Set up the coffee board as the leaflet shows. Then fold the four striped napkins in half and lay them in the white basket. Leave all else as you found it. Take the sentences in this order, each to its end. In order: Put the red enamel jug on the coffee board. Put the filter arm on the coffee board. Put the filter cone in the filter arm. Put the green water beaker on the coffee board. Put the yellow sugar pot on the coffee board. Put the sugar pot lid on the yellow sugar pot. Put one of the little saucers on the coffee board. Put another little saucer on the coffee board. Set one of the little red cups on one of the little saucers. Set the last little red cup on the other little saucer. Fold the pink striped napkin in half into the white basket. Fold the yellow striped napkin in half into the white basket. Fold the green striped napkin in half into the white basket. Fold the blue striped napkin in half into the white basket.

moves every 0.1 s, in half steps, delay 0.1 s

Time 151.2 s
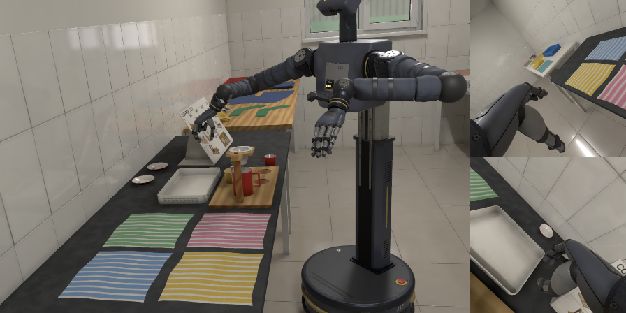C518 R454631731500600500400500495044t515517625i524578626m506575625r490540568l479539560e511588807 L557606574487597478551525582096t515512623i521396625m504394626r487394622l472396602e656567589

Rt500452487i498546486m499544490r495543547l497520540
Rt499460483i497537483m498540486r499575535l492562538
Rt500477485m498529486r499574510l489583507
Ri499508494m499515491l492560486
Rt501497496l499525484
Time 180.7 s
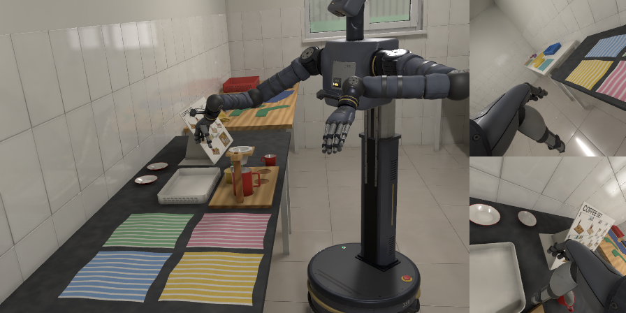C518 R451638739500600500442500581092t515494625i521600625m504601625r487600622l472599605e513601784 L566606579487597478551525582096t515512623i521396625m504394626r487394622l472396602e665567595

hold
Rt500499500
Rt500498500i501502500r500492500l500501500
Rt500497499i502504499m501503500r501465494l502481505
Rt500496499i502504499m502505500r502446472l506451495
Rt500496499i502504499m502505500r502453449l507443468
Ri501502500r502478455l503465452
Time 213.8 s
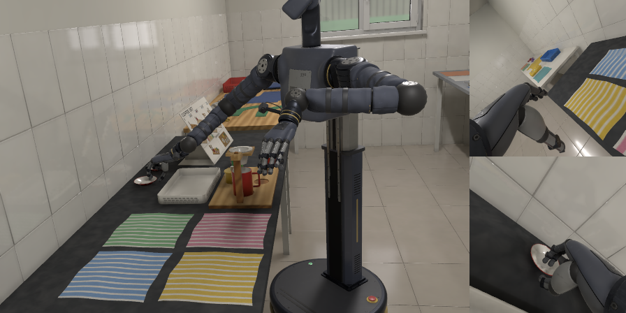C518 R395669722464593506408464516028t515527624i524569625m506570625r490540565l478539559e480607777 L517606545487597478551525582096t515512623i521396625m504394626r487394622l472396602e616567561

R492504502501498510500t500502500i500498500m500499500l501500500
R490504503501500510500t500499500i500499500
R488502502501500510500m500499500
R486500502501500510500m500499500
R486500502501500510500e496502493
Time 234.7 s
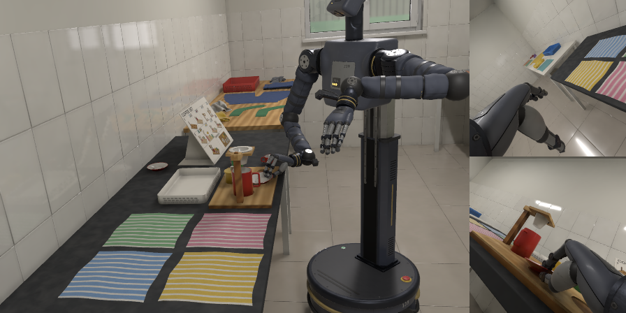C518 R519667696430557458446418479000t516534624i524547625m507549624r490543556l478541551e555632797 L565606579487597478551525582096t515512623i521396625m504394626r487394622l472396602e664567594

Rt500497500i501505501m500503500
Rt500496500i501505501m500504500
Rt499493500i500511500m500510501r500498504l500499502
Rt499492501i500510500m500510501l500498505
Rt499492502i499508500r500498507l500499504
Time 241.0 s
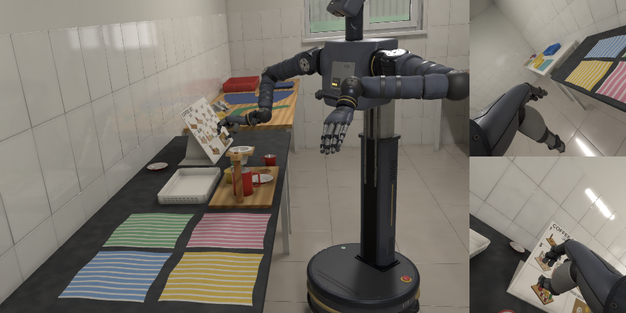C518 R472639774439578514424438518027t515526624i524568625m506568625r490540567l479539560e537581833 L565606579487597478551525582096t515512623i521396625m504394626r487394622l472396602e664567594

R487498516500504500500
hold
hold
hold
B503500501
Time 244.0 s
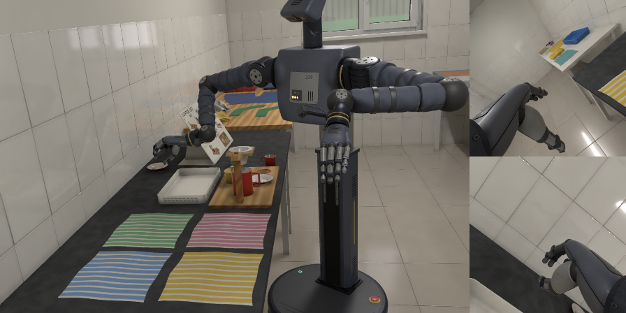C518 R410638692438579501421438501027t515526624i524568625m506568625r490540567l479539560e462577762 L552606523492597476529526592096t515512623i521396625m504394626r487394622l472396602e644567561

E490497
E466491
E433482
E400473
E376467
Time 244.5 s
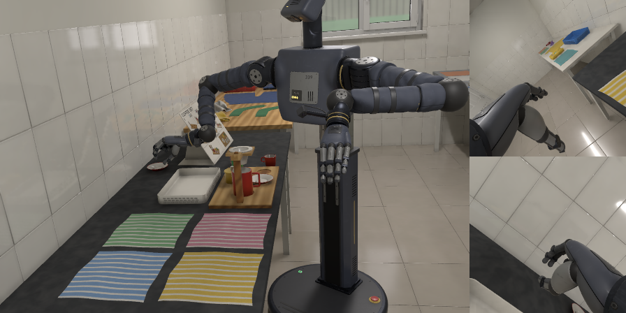C518 R410638692438579501421438501027t515526624i524568625m506568625r490540567l479539560e462577762 L552606523492597476529525592096t515512623i521396625m504394626r487394622l472396602e644567561

E367464
E375467
E399473
E434482
hold
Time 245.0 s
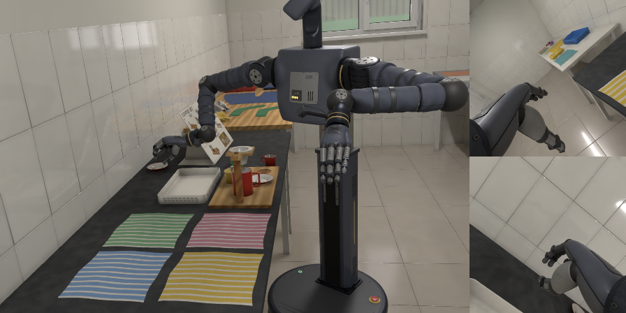C518 R410639692438579501421438501027t515526624i524568625m506568625r490540567l479539560e462577762 L552606523492597476529525592096t515512623i521396625m504394626r487394622l472396602e644567561

hold
hold
hold
hold
hold
R501502506500502500500
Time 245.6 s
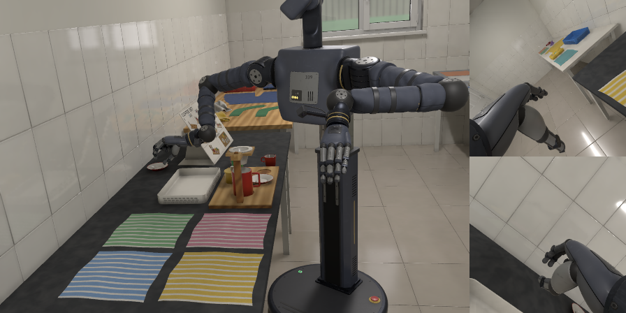C518 R410639692438579501421438501027t515526624i524568625m506568625r490540567l479539560e462577763 L552606523492597476529525592096t515512623i521396625m504394626r487394622l472396602e644567561

R500504513499504498500
R498506525499506498500
R496508535498508496500
R495512546500512496500
R495514555499514494500
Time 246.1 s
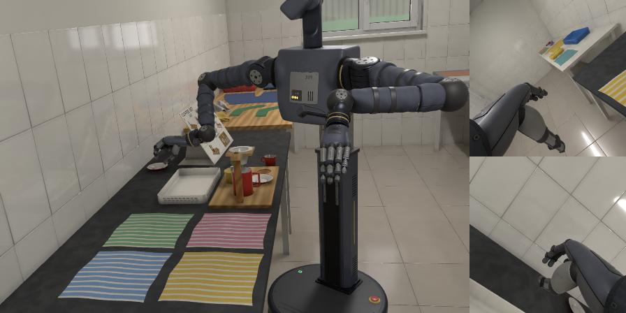C518 R409640698440580503420440506027t515526624i524568625m506568625r490540567l479539560e461574763 L552606523492597476529525592096t515512623i521396625m504394626r487394622l472396602e644567561

R496516563497516495500
R496516568497518495500
R495518571499520494500
R493518571498520492500
R495518571498518492500
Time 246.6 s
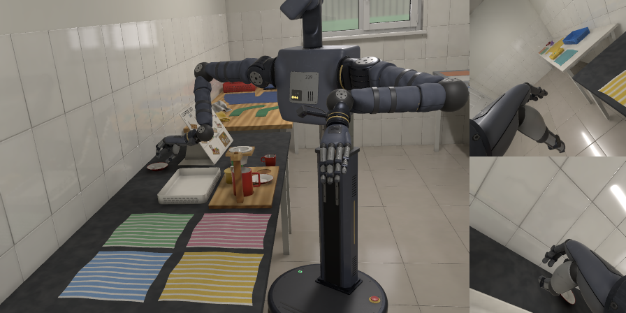C518 R408645716446583511419445520027t515526624i524568625m506568625r490540567l479539560e459562761 L552606523492597476529525592096t515512623i521396625m504394626r487394622l472396602e644567561

R495518571499518494500
R495518571499518494500
R493518571499518494500
R493518571498518492500
R493518571498520492500
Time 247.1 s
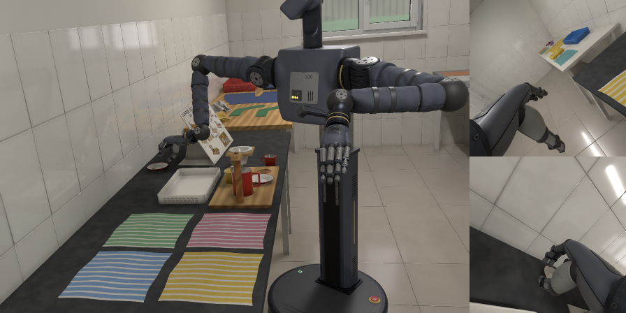C518 R407650735453587518420450534027t515526624i524568625m506568625r490540567l479539560e457553759 L552606523492597476529525592096t515512623i521396625m504394626r487394622l472396602e644567561

R495518571499520494500
R494518569499518494500
R492522568499516494500
R489528562497512495500
R488534554497508495500
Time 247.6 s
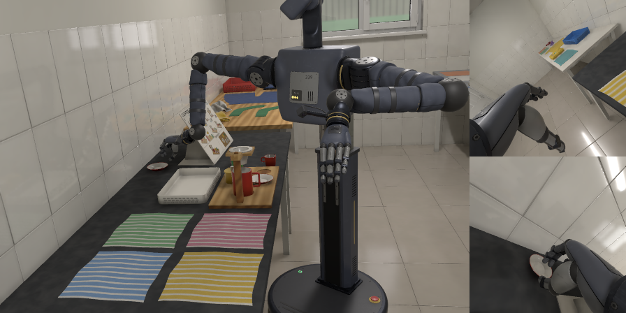C518 R405656754462589523424455547027t515526624i524568625m506568625r490540567l479539560e457550758 L552606523492597476529525592096t515512623i521396625m504394626r487394622l472396602e644567561

R483536545497504495500
R484534536
R487530528499500498500
R491520519499500498500
R494512511
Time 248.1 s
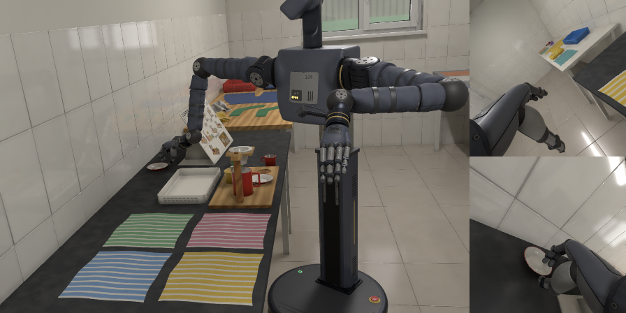C518 R401664764466591522424459550027t515526624i524568625m506568625r490540567l479539560e458557760 L552606523492597476529525592096t515512623i521396625m504394626r487394622l472396602e644567561

hold
R500502500
hold
hold
R500502500
R498506501
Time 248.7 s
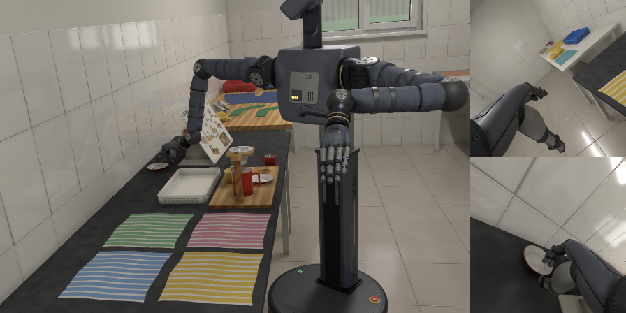C518 R401666765466591522423459550027t515526624i524568625m506568625r490540567l479539560e458558761 L552606523492597476529525592096t515512623i521396625m504394626r487394622l472396602e644567561

R498510501
R496512502501500502500
R496512502
R496514502501500502500
R495510503502500504500
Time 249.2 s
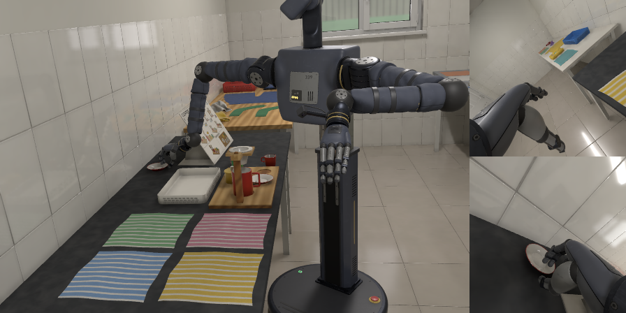C518 R400668766465591523424458550027t515526624i524568625m506568625r490540567l479539560e459562762 L552606523492597476529525592096t515512623i521396625m504394626r487394622l472396602e644567561

R495510503503500503500
R490506502504500505500
R491502504503500505500
R489500505503500505500
R489500505504500505500
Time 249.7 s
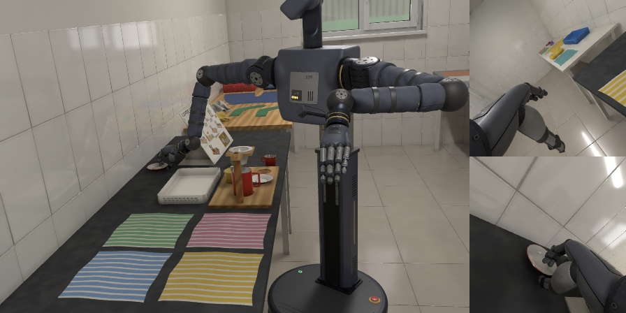C518 R398670767461589525426454549027t515526624i524568625m506568625r490540567l479539560e461567763 L552606523492597476529525592096t515512623i521396625m504394626r487394622l472396602e644567561

R488500503503500505500
R486500504503500507500
R485500507505500506500
R485500507505500506500
R485500507503500507500
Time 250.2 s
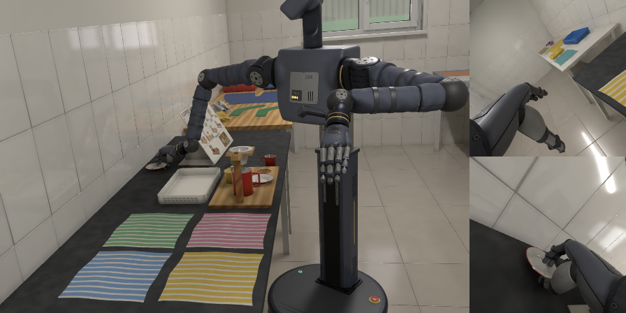C518 R394670768457586528428449547027t515526624i524568625m506568625r490540567l479539560e462570764 L552606523492597476529525592096t515512623i521396625m504394626r487394622l472396602e644567561

R485500507503500507500
R486500504505500506500
R485500505506500508500
R485500507506500508500t500499500
R485500507503500507500
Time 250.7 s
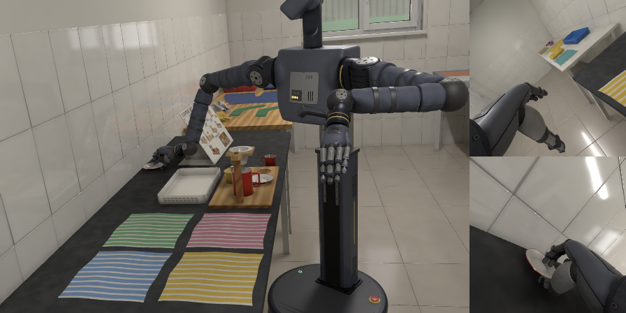C518 R390670770452581532432442544027t515526624i524568625m506568625r490540567l479539560e463575764 L552606523492597476529525592096t515512623i521396625m504394626r487394622l472396602e644567561

R485500505503500505500
R486502504503500505500
R487502506
R487502506t500500501
R485500507
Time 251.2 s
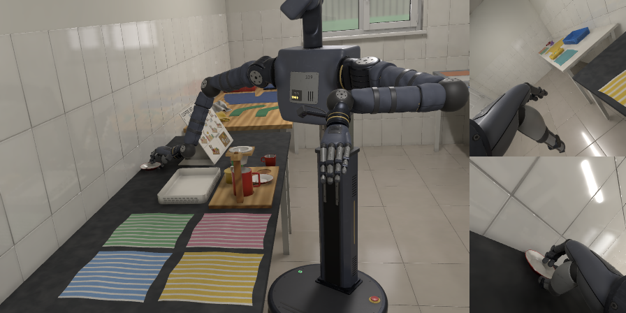C518 R386670771448579534434438543028t515525624i524568625m506568625r490540567l479539560e464579764 L552606523492597476529525592096t515512623i521396625m504394626r487394622l472396602e644567561

R487502506
R487502506
R489502505
R489502505
R489502505t501499500
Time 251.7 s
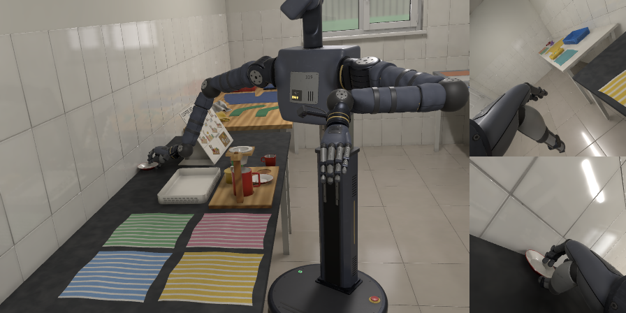C518 R383669773448579534434438543027t515526625i524568625m506568625r490540567l479539560e464581764 L552606523492597476529525592096t515512623i521396625m504394626r487394622l472396602e644567561

R491502504
R493502503
R493502503t501500499
R493502503
R495502503
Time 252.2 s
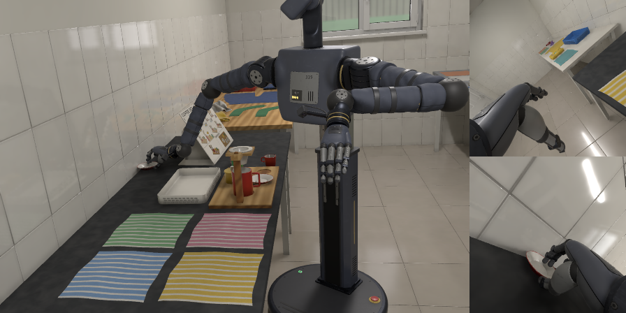C518 R382669773449579534434438543028t515526624i524568625m506568625r490540567l479539560e464581764 L552606523492597476529525592096t515512623i521396625m504394626r487394622l472396602e644567561

hold
hold
R496502502t500498501i500496500m500496500
R493502503i500495500m500495500
R495500503i500495500m500495500
Ri500494500m500495500
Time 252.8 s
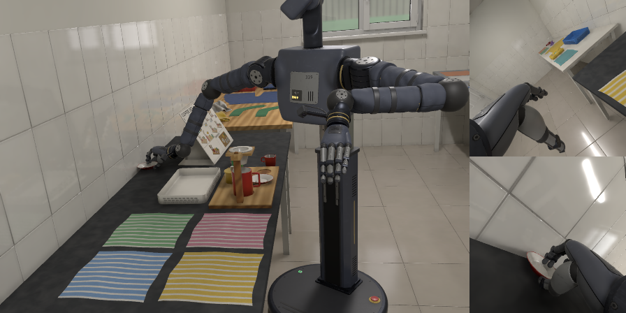C518 R381669774448579534434438543025t515525624i524564626m506565625r490540567l479539560e465582764 L552606522492597476529525592096t515512623i521396625m504394626r487394622l472396602e644567561

Ri500495500m500495500
R498502501i500494500m500495500
R500500500i500494500m500495500
R500498500i500494500m500495500
R503498501i500494500m500495500
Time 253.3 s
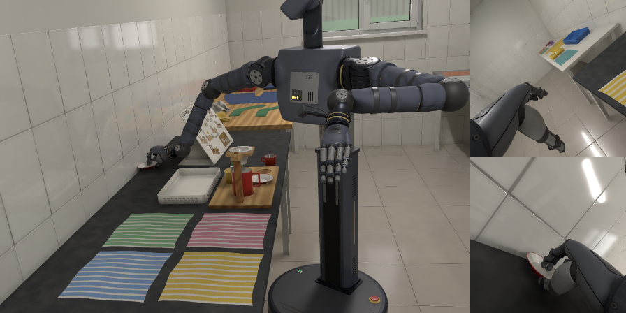C518 R381669774448579534434438543018t515524625i524556626m506557625r490540567l479539560e464582764 L552606523492597476529525592096t515512623i521396625m504394626r487394622l472396602e644567561

R502496499t500503500i500497500m500497500
R502496499t501512498i499496498m500498498r500500499l500500499
Rt502524493i497490495m499491495r500500497l500500497
R500498500t503532488i496486493m499487493
Rt503527489i496487494m499489494r500500497l501500497
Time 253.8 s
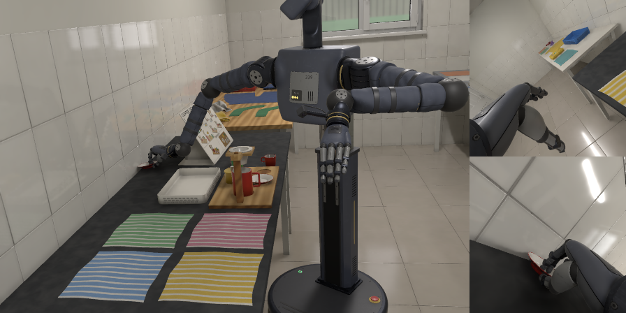C518 R381669774448579534434438543001t515533623i523548624m506550623r490540565l479539559e464581764 L552606523492597476529525592096t515512623i521396625m504394626r487394622l472396602e644567561

R500498500i496486494m499489494r500500497
Rt503527489r500500497l501501498
Rt503528488r500500497l500501498
Rr500500497l500500498
Rl500500498
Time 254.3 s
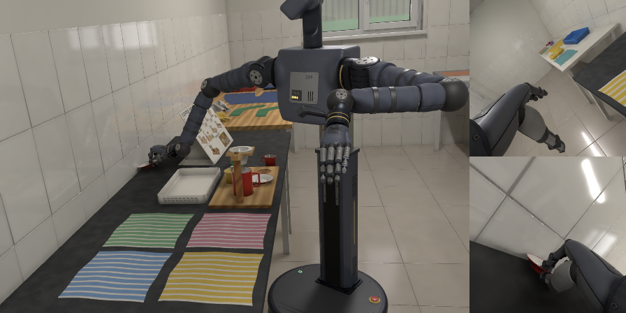C518 R381668774448579534434438543000t515535623i524547624m508548623r490540561l479540555e464580764 L552606523492597476529525592096t515512623i521396625m504394626r487394622l472396602e644567561

Rt503527488i495486493r500501497l500501498
hold
R500498500
R504494498r499501499l500501499
R509488496
R512484492
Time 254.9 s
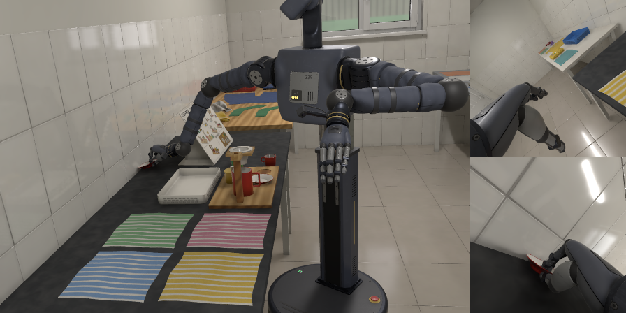C518 R381667773448579534434438543000t515535623i523547624m508548623r490542557l478541552e464580764 L552606523492597476529525592096t515512623i521396625m504394626r487394622l472396602e644567561

R517480490t504527488m497489493r500501499
R520476486500498500500
R521478479501496502500
R520480473504496505500
R521484470504496505500
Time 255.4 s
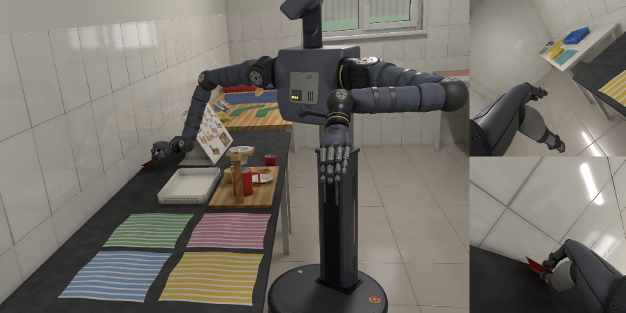C518 R387661768446577533434437541000t516535623i523547625m506548624r490542556l478542551e462571764 L552606523492597476529526592096t515512623i521396625m504394626r487394622l472396602e644567561

R521484468503494505500
R521484468503494505500
R522484468503494507500
R522486466503494507500
R522486466503494505500
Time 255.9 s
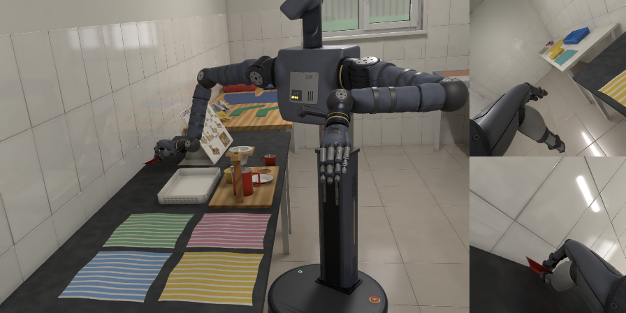C518 R392658761441574533436433536000t516535623i523547625m506548624r490542556l478542551e461569764 L552606523492597476529525592096t515512623i521396625m504394626r487394622l472396602e644567561

R519486469503494505500
R518486472504494505500
R516490477503496505500
R513490481502498504500t503526489m499488493r500501500
R509494487501498502500
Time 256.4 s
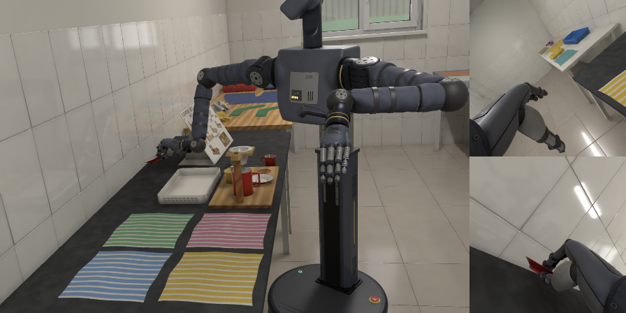C518 R397654753436570532437429531000t515535623i523547625m506548624r490543556l478542551e461569764 L552606523492597476529525592096t515512623i521396625m504394626r487394622l472396602e644567561

R505496491501498502500
hold
hold
hold
R502496495500498500500
R504492489
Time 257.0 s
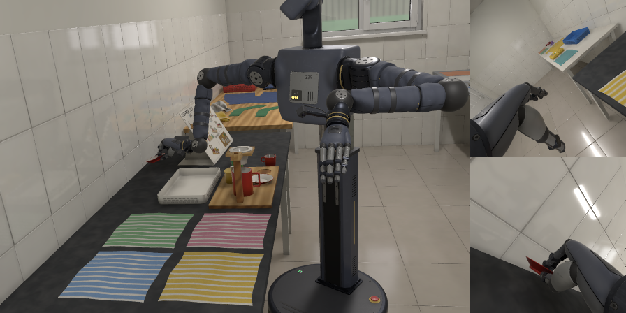C518 R397653751435570531437428530000t515535623i523547625m505548624r490543556l478542551e461569764 L552606523492597476529525592096t515512623i521396625m504394626r487394622l472396602e644567561

R506488480501496502500
R508482470502492504500
R513476461502490504500
R515472456502488504500
R516470449501486506500
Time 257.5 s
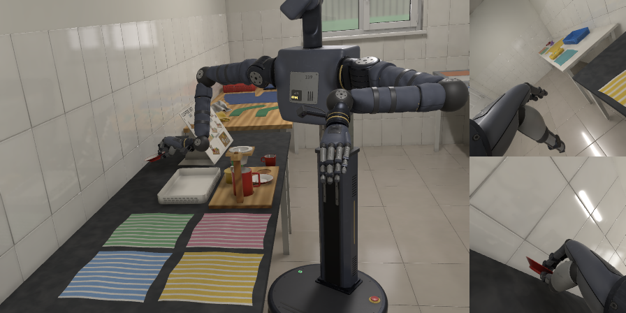C518 R399649744432568528437427526000t515535623i523547625m505548624r490543556l478542551e461567763 L552606523492597476529526592096t515512623i521396625m504394626r487394622l472396602e644567561

R517468446501486506500
R518466443501486506500
R518466443502484504500
R517466441502484504500
R517466441503486505500t503525489i495485492m500488492
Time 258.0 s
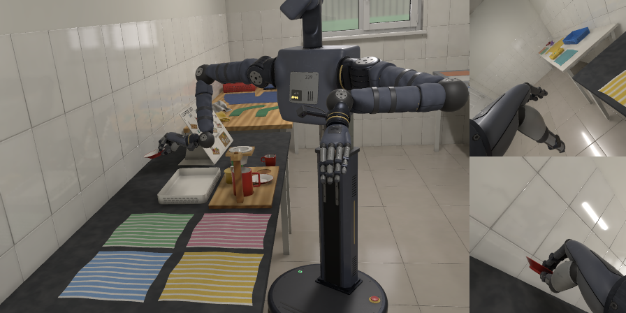C518 R404640729426565519438424516000t515535623i523547625m505548624r490543556l478542551e460565763 L552606523492597476529525592096t515512623i521396625m504394626r487394622l472396602e644567561

R517470441501484506500
R517472441500484504500
R516474440499484503500
R517476437501482502500
R515478438501482502500
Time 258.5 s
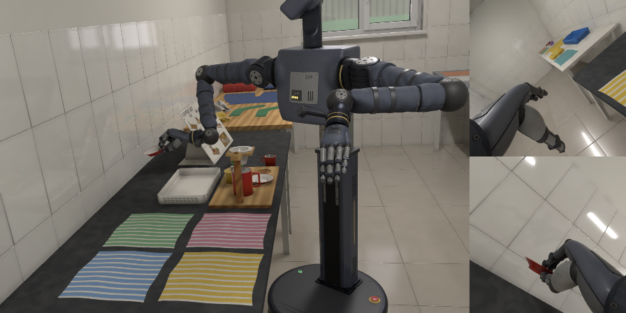C518 R408632711422562508439421506000t515535623i524546624m505548624r490543556l478542551e460566762 L552606523492597476529525592096t515512623i521396625m504394626r487394622l472396602e644567561

R515480438499482503500
R514482440499484503500
R512484446501484502500
R510486456500486500500
R509488463498488501500
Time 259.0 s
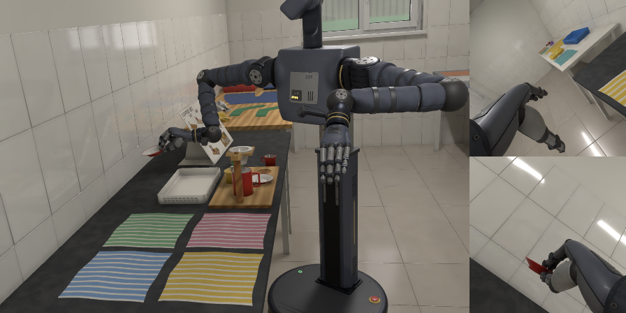C518 R412627695420561497440420497000t515535623i524546624m505548624r490543556l478542551e461571763 L552606523492597476529525592096t515512623i521396625m504394626r487394622l472396602e644567561

R507492472498492501500
R504496485m500487491
R501498493500498500500
hold
hold
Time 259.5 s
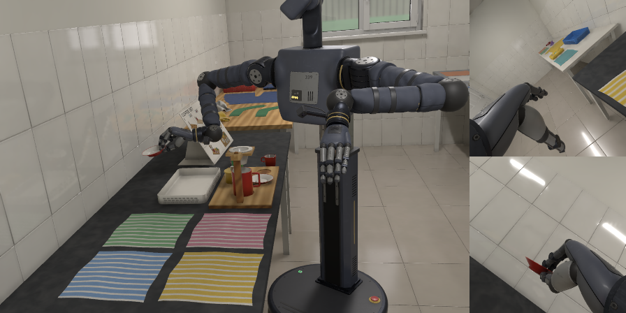C518 R413626691421560493440420495000t515535623i524546624m505548623r490543556l478542551e461573763 L552606523492597476529525592096t515512623i521396625m504394626r487394622l472396602e644567561

hold
B497500499
B489500494
B477500487
R505496506 B464501479
B453501472
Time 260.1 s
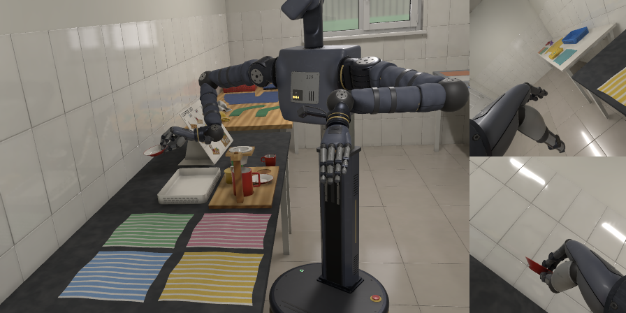C518 R416627698421561495440420496000t515535623i524546624m505548623r490543556l478542551e469573772 L553607527492597476531525592096t515512623i521396625m504394626r487394622l472396602e647567566

L504494509 B445502469
R503498505 B439502467
Ri494485492 L500500500 B436503465
B434503465
B436502467
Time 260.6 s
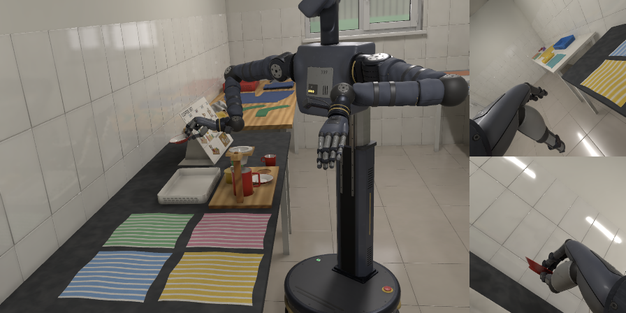C518 R442626740420560504440420503000t515535623i524546624m505548623r490543556l478542551e503572808 L556606554489597477542525587096t515512623i521396625m504394626r487394622l472396602e654567581

B440502471
B447502473
B455502477
B466501484
R495502494 L498504494 B478501490
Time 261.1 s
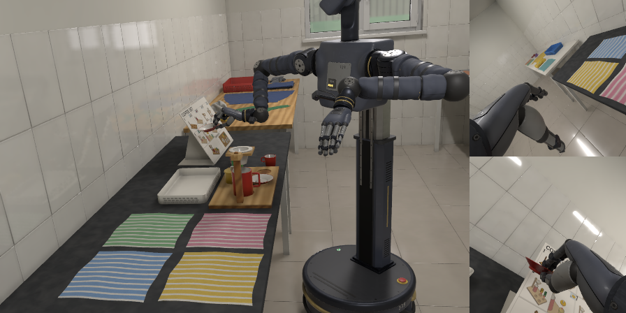C518 R467626772421560512440420509000t515535623i523546624m505548623r490543556l478542551e530572830 L563605576487597478550526583096t515512623i521396625m504394626r487394622l472396602e661567591

L498504494 B489501496
R496500495 L496504495 B489501500
R497500497 B478501501
Rt503525490i494484491 B463501501
B454500501
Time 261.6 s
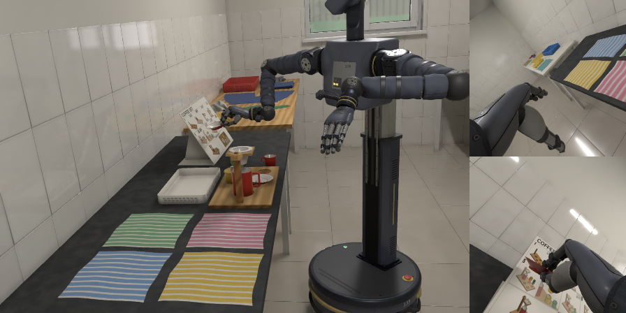C518 R476627781422561514440421510000t515535623i523546624m505548623r490543556l478542551e544573840 L567607582487597479552525582096t515512623i521396625m504394626r487394622l472396602e670567599

B455500502
B467500501
B484500501
hold
hold
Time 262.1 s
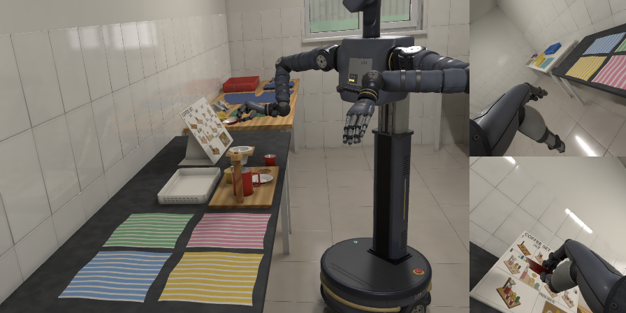C518 R492626791421560513441420510000t515534623i523546624m505548623r490543556l478542551e555572847 L585605593486597478551526582096t515512623i521396625m504394626r487394622l472396602e683567607

hold
hold
hold
hold
hold
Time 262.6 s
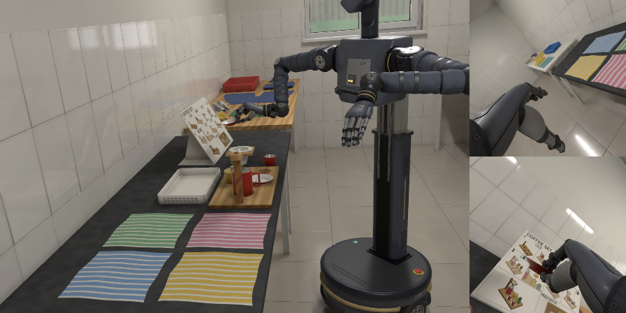C518 R491626791421560513441420510000t515534623i523546624m505548623r490543556l478542551e555572847 L584605593486597478551526582096t515512623i521396625m504394626r487394622l472396602e683567607

hold
hold
hold
E507502
E529508
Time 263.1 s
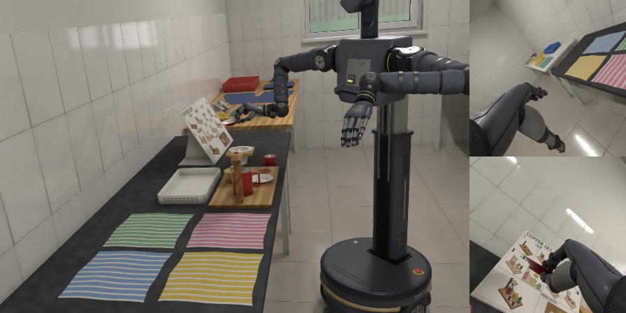C518 R491626791421560513441420510000t515534623i523546624m505548623r490543556l478542551e555572847 L583606593486597478551526582096t515512623i521396625m504394626r487394622l472396602e682567607

E562516
E593524
E611528
E609528
E589522
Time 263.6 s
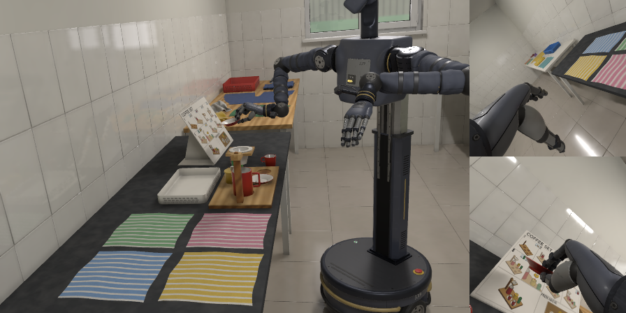C518 R491626790421560513441420510000t515534623i523546624m505548623r490543556l478542551e555572847 L583606592486597478551525582096t515512623i521396625m504394626r487394622l472396602e682567607

E555514
hold
hold
hold
hold
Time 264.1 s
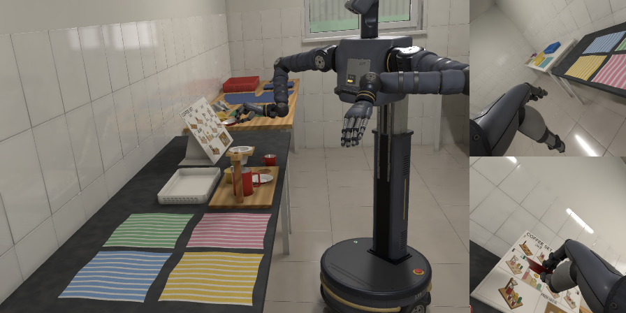C518 R491626790421560513441420510000t515534623i523546624m505548623r490543556l478542551e555572847 L583606592486597478551525582096t515512623i521396625m504394626r487394622l472396602e682567607

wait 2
R504500496
R508502490500498500500
R511506479498496500500
R517510471498494502500
R522512463498492502500t503525490i494483491m499487491
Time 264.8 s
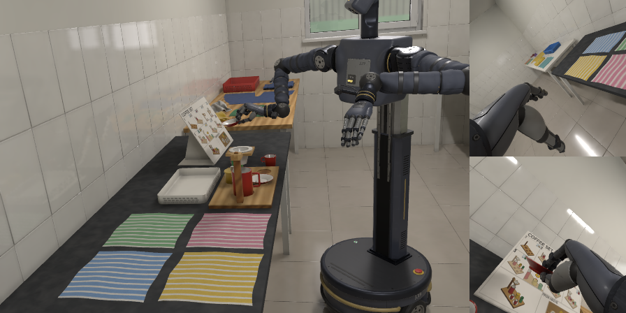C518 R492627788421561512440420510000t515534623i523546624m505548623r490543556l478542551e556575847 L583606592486597478551525582096t515512623i521396625m504394626r487394622l472396602e682567607

R526512457498490500500
R530514451498488500500
R532518446498488502500m498488493
R531518444498488502500
R531518444496488502500
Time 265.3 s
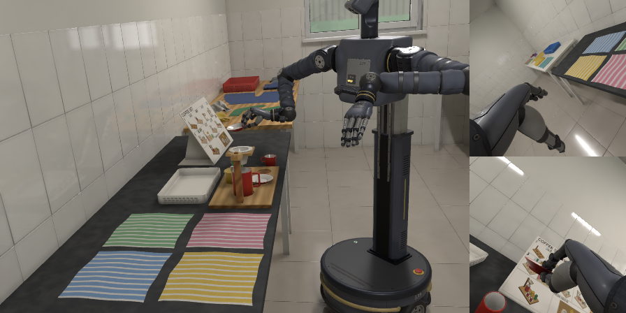C518 R499631776420560504440420506000t515534623i523546624m507548623r490543556l478542551e559588846 L583606592486597478551525582096t515512623i521396625m504394626r487394622l472396602e682567607

R533518444496486500500
R533518444498486500500
R533518444498488502500
R531518444496488502500e509546474
R531518444496488500500
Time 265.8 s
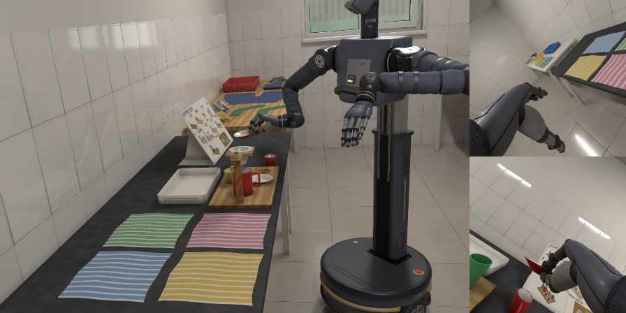C518 R508635761419559494441419501000t515534623i523546624m506548624r490543556l478542551e564602840 L583606592486597478551525582096t515512623i521396625m504394626r487394622l472396602e682567607

R531518444498486500500
R533518444498486502500
R531516444498488502500
R531518444498488500500m498488491
R532520446496488500500
